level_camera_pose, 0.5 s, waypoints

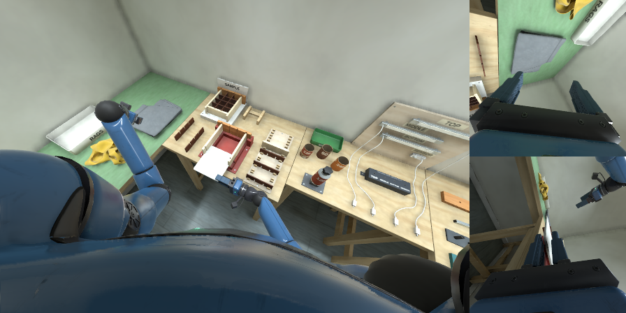R -81 733 314, -89 1 45, -1 -100 0, 19. L -485 510 532, -36 67 65, -83 -55 11, 94. Base. Camera 771, 0 85 52, 100 0 0
R480683329411501545499400500019 L379627383464567565417445511094 B500500500

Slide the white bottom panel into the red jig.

R474674318411503545496400497016
